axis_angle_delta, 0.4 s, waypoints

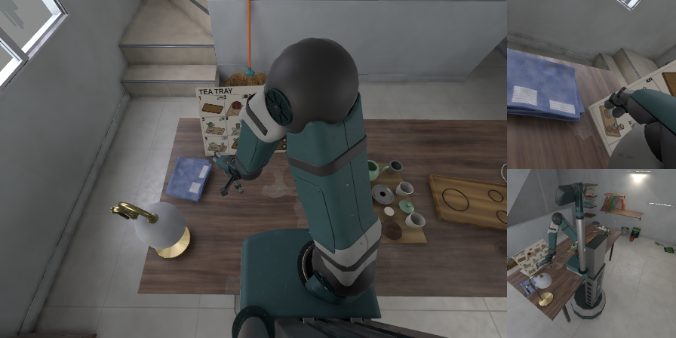R 383 268 142, 0 0 -100, 79 61 0, 96, tips 15 -37 106, 22 130 107, 4 130 108. Base. Head 0 60. Camera 8 173 848, 50 0 -87, 0 -100 0

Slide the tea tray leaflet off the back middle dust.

position: -0.1 0.0 0.0; rotation: -0.37 -0.25 0.90 0.9; thumb: 0.0 0.0 0.0; index: 0.0 0.0 0.0; middle: 0.0 0.0 0.0
base: 3.1 0.0 0.2
head: 0.6 -0.1
